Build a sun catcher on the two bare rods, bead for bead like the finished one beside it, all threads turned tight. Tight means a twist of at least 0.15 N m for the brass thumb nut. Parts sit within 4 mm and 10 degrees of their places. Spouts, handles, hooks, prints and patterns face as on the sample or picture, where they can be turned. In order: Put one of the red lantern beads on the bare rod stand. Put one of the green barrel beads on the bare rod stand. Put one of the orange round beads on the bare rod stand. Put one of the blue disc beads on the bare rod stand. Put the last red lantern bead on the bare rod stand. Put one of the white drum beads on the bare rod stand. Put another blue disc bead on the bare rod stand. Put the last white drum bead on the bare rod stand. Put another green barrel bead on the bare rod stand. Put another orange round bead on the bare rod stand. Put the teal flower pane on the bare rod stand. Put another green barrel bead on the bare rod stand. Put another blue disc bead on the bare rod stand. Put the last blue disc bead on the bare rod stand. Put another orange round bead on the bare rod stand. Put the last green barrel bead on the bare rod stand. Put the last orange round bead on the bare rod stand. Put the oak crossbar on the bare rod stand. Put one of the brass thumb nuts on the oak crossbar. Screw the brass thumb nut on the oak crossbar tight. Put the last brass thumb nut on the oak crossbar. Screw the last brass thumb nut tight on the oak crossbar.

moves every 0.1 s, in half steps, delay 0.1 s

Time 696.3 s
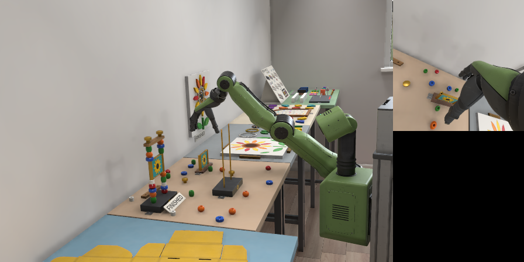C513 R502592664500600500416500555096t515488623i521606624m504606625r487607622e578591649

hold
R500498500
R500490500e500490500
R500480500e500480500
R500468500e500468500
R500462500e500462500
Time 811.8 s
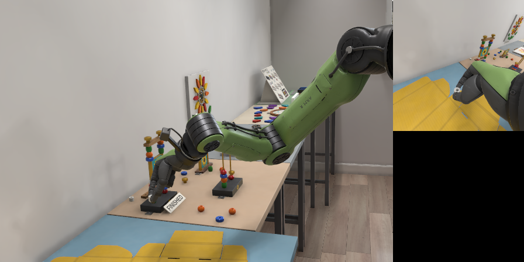C513 R465590487455587483466500594003t515536624i515563625m507544567r490541559e545573521

R499490478499486503500
R499496487
hold
R500500500500500500500
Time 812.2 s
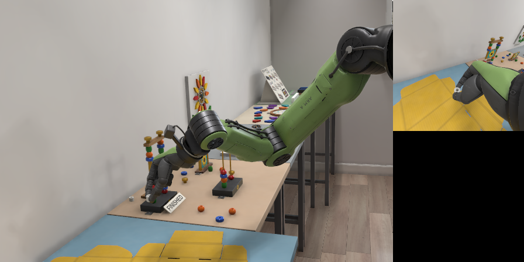C513 R465588483455587480460500592003t515536624i515563625m507544567r490541559e545573520

hold
hold
hold
B500500498
B500500490
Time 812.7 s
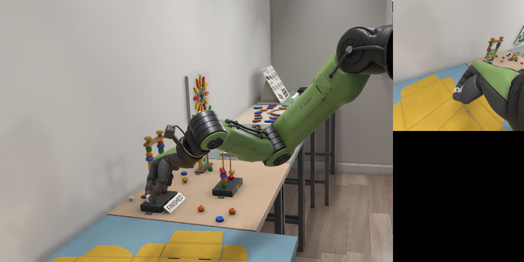C513 R465588484455587480460500592003t515536624i515563625m507544567r490541559e545573520

B500500478
B500500465
R501500502 B500500454
R501500502 B500500445
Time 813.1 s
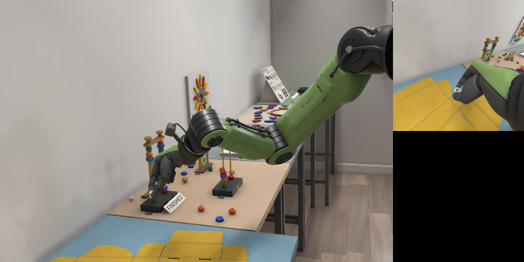C513 R467588495453587483466500594003t515536624i515563625m507544567r490541559e551573527

R501500502 B500500436
B500500428
B500500423
R501500502500500500500 B500500419
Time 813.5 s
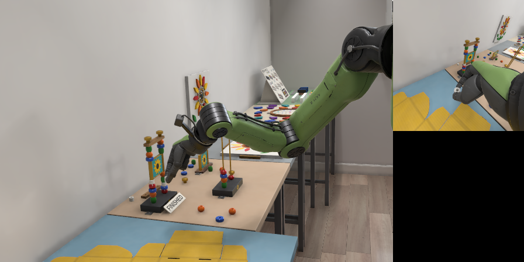C513 R477589525451587493485500599003t515536624i515563625m507544567r490541559e566573541

B500500417
B500500416
B500500418
B500500421
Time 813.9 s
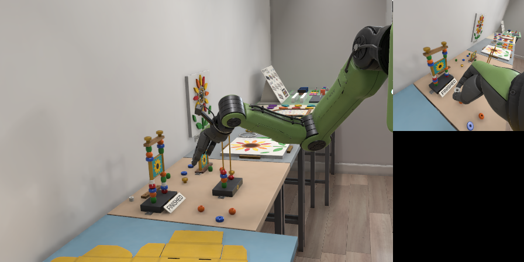C513 R500589562451587506511500599003t515536624i515563625m507544567r490541559e588573554

B500500426
B500500433
B500500441
R499498498 B500500450
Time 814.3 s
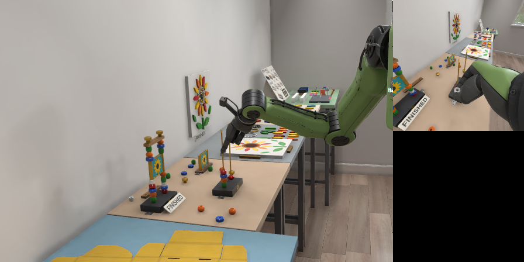C513 R524589585453587515530500595003t515536624i515563625m507544567r490541559e608573560

B500500461
B500500473
B500500485
R496500497
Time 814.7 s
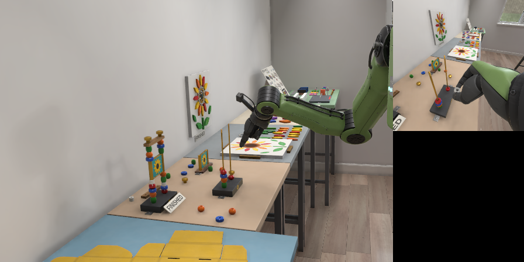C513 R535588593454587519538500592003t515536624i515563625m507544567r490541559e617573561

hold
hold
hold
hold
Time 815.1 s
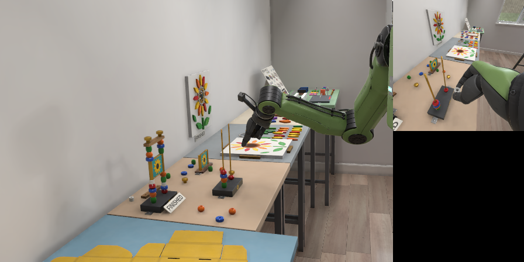C513 R535589593454587519538500592003t515536624i515563625m507544567r490541559e616573561

R488482502499500498500
R472462504495500496500
R457438508493500492500
R449426511492498493500
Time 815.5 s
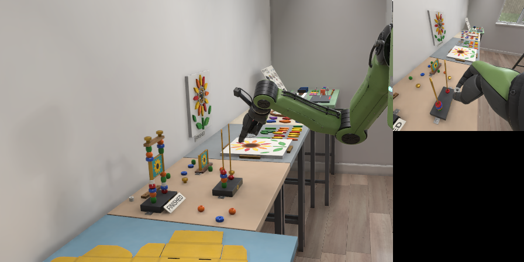C513 R529580594457589516538502592003t515536624i515563625m507544567r490541559e607572560

R443420516497490499500
R443428516503484505500
R452456516507482508500
R461486513508484507500
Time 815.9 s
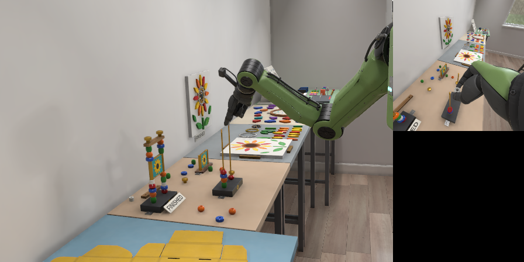C513 R517568597454588513528501596003t515536624i515563625m507544567r490541559e594567561

R477512508505490504500
R492522502
R499518498501498502500
hold
